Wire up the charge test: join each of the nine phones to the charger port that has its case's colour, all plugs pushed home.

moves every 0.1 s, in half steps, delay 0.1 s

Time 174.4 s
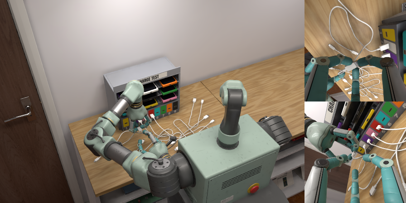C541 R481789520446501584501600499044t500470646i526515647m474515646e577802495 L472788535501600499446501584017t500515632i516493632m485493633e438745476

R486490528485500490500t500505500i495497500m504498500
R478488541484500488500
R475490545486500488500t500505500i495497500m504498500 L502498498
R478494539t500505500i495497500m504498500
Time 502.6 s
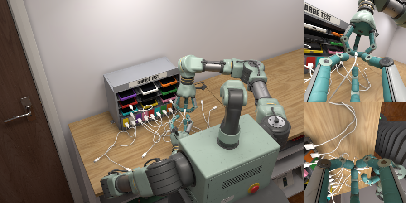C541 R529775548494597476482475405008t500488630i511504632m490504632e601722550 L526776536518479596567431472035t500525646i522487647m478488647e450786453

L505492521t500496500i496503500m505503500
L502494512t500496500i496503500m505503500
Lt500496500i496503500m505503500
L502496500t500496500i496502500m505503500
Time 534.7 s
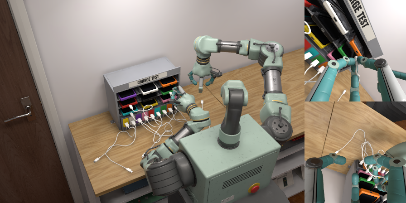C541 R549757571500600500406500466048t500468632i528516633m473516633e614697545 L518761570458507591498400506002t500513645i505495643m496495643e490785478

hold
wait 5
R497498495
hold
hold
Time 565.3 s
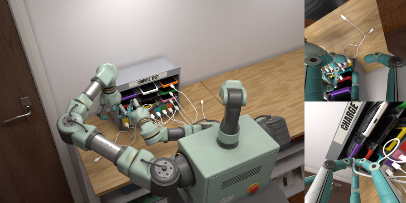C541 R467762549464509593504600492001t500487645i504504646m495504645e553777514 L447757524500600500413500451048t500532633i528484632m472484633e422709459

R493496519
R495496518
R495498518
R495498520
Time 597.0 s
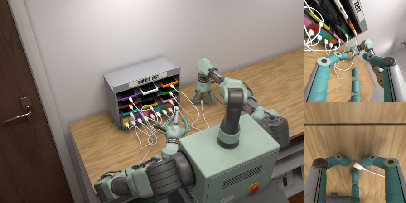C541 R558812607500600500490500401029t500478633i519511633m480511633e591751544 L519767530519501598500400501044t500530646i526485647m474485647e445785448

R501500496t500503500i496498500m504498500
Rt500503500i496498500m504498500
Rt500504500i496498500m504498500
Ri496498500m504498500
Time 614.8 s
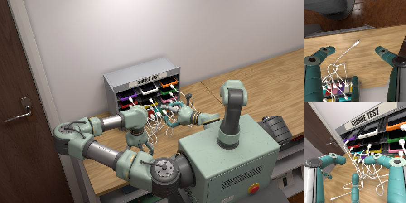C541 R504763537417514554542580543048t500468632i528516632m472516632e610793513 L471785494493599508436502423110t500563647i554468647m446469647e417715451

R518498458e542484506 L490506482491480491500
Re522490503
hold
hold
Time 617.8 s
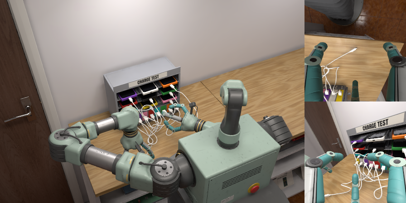C541 R506763531414501551537571560078t500454643i541523643m459524644e619790514 L468786490500600500449501414142t500582646i571459647m429459646e415716446

Rt500478499i518511499m482510499
Rm492505498
hold
hold
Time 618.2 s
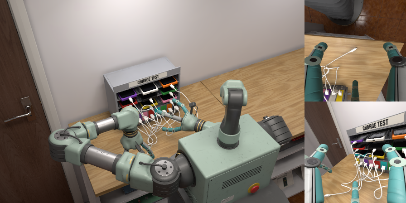C541 R506763531414501551537571560142t500418647i571541646m429541647e619790514 L468786490500600500449501414142t500582646i571459647m429459646e415716446

Rt500510500i494496500m505497500 L500498498t500492500i494503500m506504500
Rt500514500i489494500m511494500 L500500498t500487500i489506500m511506500
Ri490494500m510494500 L500504498t500488500i490506500m510506500
Rt500508500i491495500m509494500 L502508498t500491500i491505500m510506500
Rt500505500i490494500m510494500 L502512498t500494500i490506500m510506500
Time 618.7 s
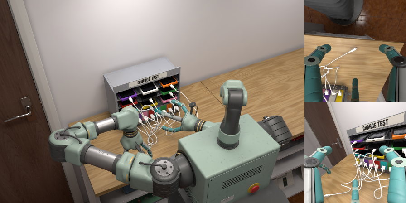C541 R506763531414501551537571560125t500431647i562536647m439536647e619790514 L468787490500600501449501414126t500571647i561464647m439464647e415716446

Rt500504500i490494500m510494500 L502514498t500495500i490506500m510506500
Rt500505500i491494500m510494500 L502516498t500495500i490506500m510506500
Rt500506500i490494500m510494500 L502516498t500494500i490506500m510506500
Rt500507500i490494500m510494500 L502514498t500493500i490506500m510506500
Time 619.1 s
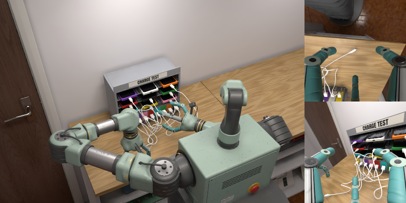C541 R506763531414501551537571560104t500437647i551529647m450529647e619790514 L468789490500600500449501414104t500563647i551471647m450471647e415718446

Rt500508500i490494500m510494500 L502514498t500492500i490506500m510506499
Rt500508500i490494500m510494500 L502514498t500491500i490506495m510506495
Rt500509500i490494500m510494500 L502514498t500491500i490506491m510506491
Rt500508500i489494500m511494500 L502514498t500491500i489506487m511506487
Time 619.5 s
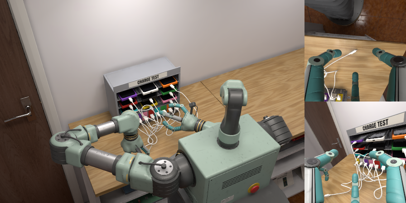C541 R506763531414501551537571560081t500446647i540523647m461522647e619790514 L468792490500600500449501414080t500554647i539478646m462478645e415720446

Rt500510500i489494500m510494500 L502514498t500489495i496502494m504502494
Rt500512500i495497500m505497500 L500514498t500488491i496502494m504502494
Rt500512500i495498500m504498500 L500516498t500488489
Rt500512500 L502516498t500489492i496502498m504502498
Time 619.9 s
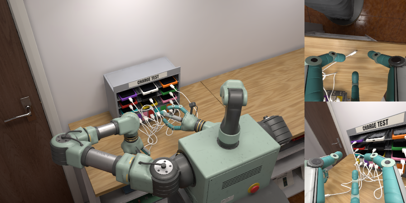C541 R506763531414501551537571560056t500458647i528516647m472516647e619790514 L468794490500600500449501414056t500541643i530483636m471483635e415722446

Rt500502499i494497499m506497499 L502514498t500485496i486508492m514508492
Rt500503500i499499500m501500500 L502512500t500501500i500500499m499500500
Rt500503500 L502512498t500502498i502499500m498499500
L502510498t500506498i507496503m493496503
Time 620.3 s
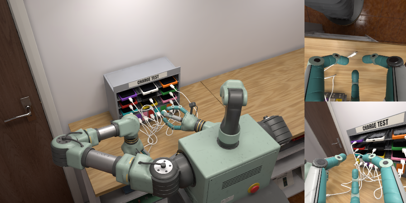C541 R506763531414501551537571560045t500466647i524514647m476514646e619790514 L468797490500600500449501414033t500527635i520488630m480488629e415724446

L502506498
L500502500t500500499
hold
Lm499499500
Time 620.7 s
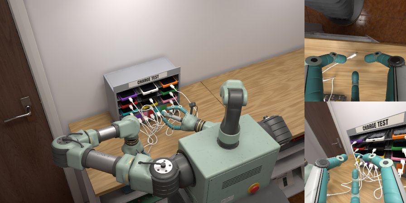C541 R506763531414501551537571560044t500470647i525515647m474515647e619790514 L468799490500600500449501414047t500532633i527484632m473485632e415725447

hold
L502498498
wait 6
L500522498500496500500t500496500i496503500m504503500
L498546498498492500500
L499562496498490502500i496502500
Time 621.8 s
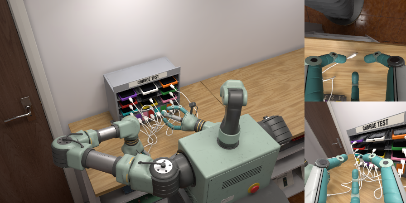C541 R506763531414501551537571560044t500470647i525515647m474515647e619790514 L468800491500600501450501414044t500530633i526485633m474485632e416727447

L499562496t500494500i496502500m504502500
L500550498500494500500t500494500i496502500m504502500
L500538498i496502500m504502500
L502524498t500497500i496502500m504502500
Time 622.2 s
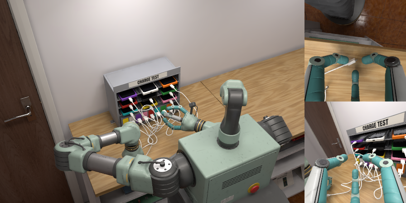C541 R506763531414501551537571560044t500470647i525515647m474515647e619790514 L468810490500600499453499412033t500523633i521488633m478488632e416733447

L502514498t500497500i496502500m504502500
L500506498i496503500m504502500
Lt500497500i496503500m504502500
Lt500497500i496503500m504502500
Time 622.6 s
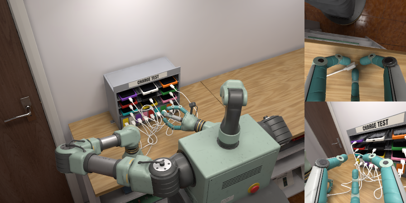C541 R506763531414501551537571560044t500470647i525515647m474515647e619790514 L468813490500600500454500411025t500520633i517490633m482490632e416734447

Lt500496500i496502500m504502500
Lt500496500i496502500m504502500
Lt500496500i496502500m504502500
Lt500496500i496502500m504502500
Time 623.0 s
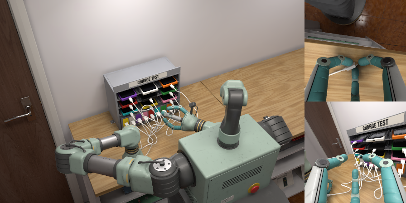C541 R506763531414501551537571560044t500470647i525515647m474515647e619790514 L468813490500600500454500411015t500516632i513493632m486492632e416734447

Lt500496500i496502500m504502500
Lt500501500i499500500m500501500
Lt500499499i497501498m503502498
Lt500497497i494503495m505503495
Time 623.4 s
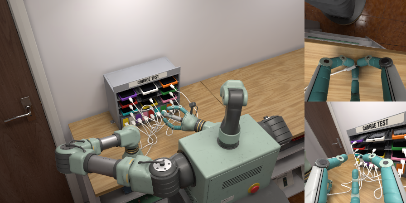C541 R506763531414501551537571560044t500470647i525515647m474515647e619790514 L468813490500600500454500411010t500514633i510494633m489493633e416734447

Lt500496497m507503495
L502498498
L502488498
R500496498500500502500 L502472498500502502500t500498499i493502496
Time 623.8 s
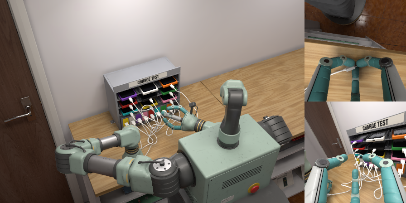C541 R506763531414501551537571560044t500470647i525515647m474515647e619790514 L468813490500600500454500411007t500512631i510496631m489494631e416734447

R501498496491500505500 L505446505500508502500
R499500494480500511500 L510424514500518500500e502458516
R497502490460500523500 L521412535500542500500i494501497e513454538
R496506485442500536500 L533408555500564500500
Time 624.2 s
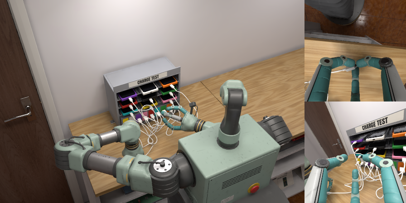C541 R506763530414502551535575556044t500470647i525515647m474515647e619791513 L468805492500600500449500414007t500512631i509496631m489494631e416730448

R495506481425500546500 L544410575500586500500
R495510479416502551500 L550412586500600500500t500498500
R495510479412502552500 L553414593500608500500m507502496
R493510477409502554500e464556400 L553416594500612500500i493501497
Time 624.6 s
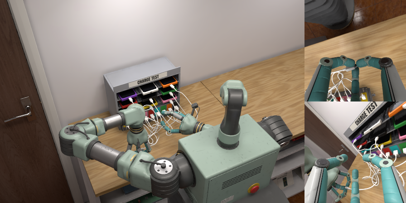C541 R505765527414501551511598515044t500470647i525515647m474515647e615800501 L475790505500600499413500451007t500511631i509496631m489494631e422721461

R493508479409502554500e462552398 L553416596500614498500
R493508477409502554500e458546395 L553416594500614498500
R495508479412502552500e460538399 L553418593500610498500
R495508479418500549500e461530407 L550424586502602500500i493501496
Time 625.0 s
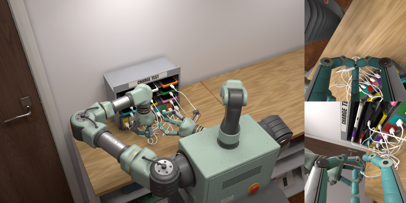C541 R503766524414502551485595472044t500470647i525515647m474515647e610806488 L482779518500600499400500503007t500511631i509496632m489494632e429718470

R496506483434500541500 L542438571502584500500
R498504488451500529500 L531452551502562500500
L518470529500538500500
R499500496487500508500 Lt500499499m508503495
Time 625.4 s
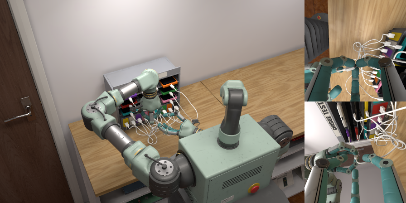C541 R503767522414501550467574441044t500470647i525515647m474515647e605810475 L489769530500600499411500546006t500511631i509496632m489494632e438715480

Li493500496
hold
hold
Lt500499500
R500496498500502500500t500505500i496498500m504497500
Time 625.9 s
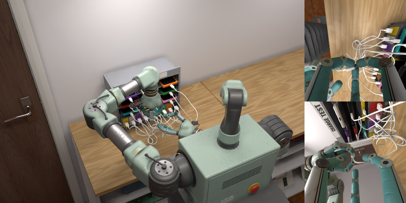C541 R502768522414501550465571439044t500470647i525515647m474515647e605811473 L489768531500600499414500551006t500511631i509496631m489494632e440715482

R493496503501504506500t500506500i495497500
R485494508501506510500t500506500m505497500
R478494513500508512500t500506500i495497500m505497500
R473492516500508512500t500506500i495497500m505497500
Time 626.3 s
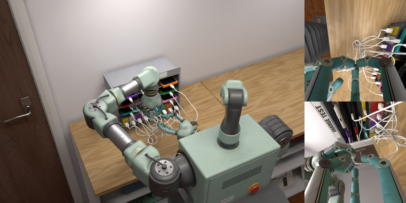C541 R501767523415498552462570439033t500476647i521512647m478512647e603811472 L489768531500600499414500551007t500511631i509496631m489494632e440715482

R476494515t500506500i495497500m505497500 Lm508503494
R482496512t500506500i495497500m505497500e482498512
R489496507t500506500i495497500m505497500
Rt500506500i495497500m505497500
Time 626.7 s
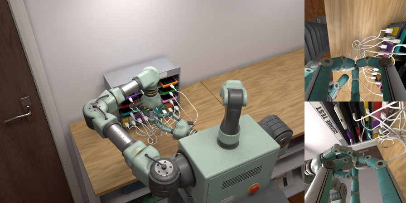C541 R497767525416495555457568441020t500483647i516509647m484509647e598812470 L489768531500600499414501551007t500511631i509496631m489494632e440715482

Rt500506500i495497500m505497500
Rt500506500i495497500m505497500
Rt500501499i494497499m505497499
Rt500499499i494497499m505497499 Lm509503494
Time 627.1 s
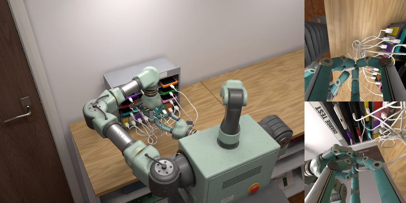C541 R497767526416495555457568441007t500490647i510506647m489506647e598811471 L489768531500600499414500551006t500511631i509496631m490494632e440715481

Rt500503499i497498499m502499499
Rt500508497i492496495m508496495 Lt500499500m508502495
Rt500509497i493496495
Ri492495495m509495495 Li493499497
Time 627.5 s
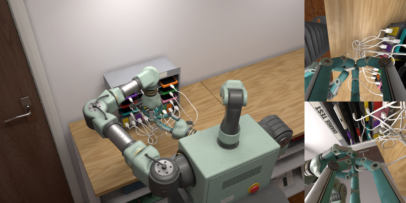C541 R497767526416495555457568441002t500491646i507504646m491505647e598811471 L489768531500600499414500551007t500511632i509496631m490494632e440715481

Rt500508496m510495494
Rt500508496i491494494m511494494
Rt500509495i489493493m512493493
Rt500510495m513493492
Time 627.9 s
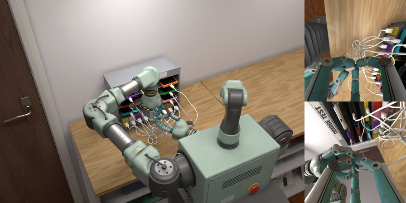C541 R497767526417495555457568441002t500492646i507505646m492505646e598811471 L489768531500600499414500551007t500512632i509496632m490494632e440715481

Rt500511494i487492491m513492491
Rm514492491
Rt500512494i485491490m515491490 Lt500500499i495500497m506502496
Rt500513493i484490489m516490489 Lt500500499i498500499m502501499
Rt500514492i483490488m517490488 Lt500501500i501500500m499500500
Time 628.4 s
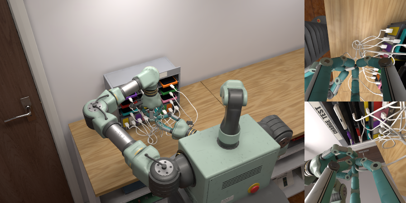C541 R497767526417495555457568441001t500492646i507505646m492505646e598811471 L489768531500600499414500551007t500512632i509496632m490494632e440715481

Rt500514492i482489487m518489487 Lt500502500i502499500m498499500
Rt500515492m519489487 Lt500504501i503498500m497498500
R500496498t500515491i481489486m519488486 Lt500505500i503497500m496497500
Ri481488486m520488486 Lt500512501i512491501m490494501
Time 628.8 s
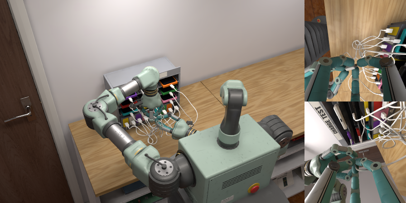C541 R497767526417495555457568441000t500493646i507505646m492505646e598811471 L489768531500600499414501551011t500514632i512495632m488494632e440715481

Rt500515491 Li513490501
Ri480488485m520488485 Li510493501
Li503498500
hold
